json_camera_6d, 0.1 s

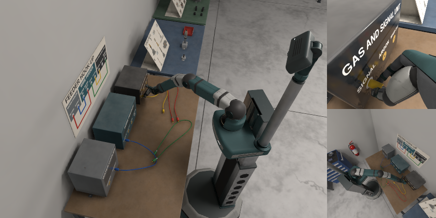R -156 -104 2126, -66 58 47, 10 -55 83, 3, tips 14 34 123, 16 59 125, 7 45 63. Base. Camera 2438, 4 -66 -75
{"arm": {"position": [-0.156, -0.104, 2.126], "rotation": [-0.742, -0.595, -0.310, 0.098, -0.553, 0.827], "gripper": 0.003, "thumb": [0.014, 0.034, 0.123], "index": [0.016, 0.059, 0.125], "middle": [0.007, 0.045, 0.063]}, "base": [0.000, 0.000, 0.000]}

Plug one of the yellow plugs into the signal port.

{"arm": {"position": [-0.158, -0.104, 2.126], "rotation": [-0.742, -0.595, -0.310, 0.098, -0.553, 0.827], "gripper": 0.000, "thumb": [0.016, 0.042, 0.120], "index": [0.017, 0.050, 0.122], "middle": [0.007, 0.044, 0.064]}, "base": [0.000, 0.000, 0.001]}
